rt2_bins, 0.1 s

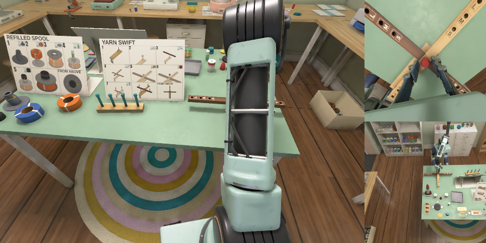R 574 -231 105, 6 4 -100, 66 -75 1, 40. Base. Camera -2 122 597, 67 -11 -74, -16 -99 0

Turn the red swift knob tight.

0 128 128 128 128 128 167 182 128 128 128
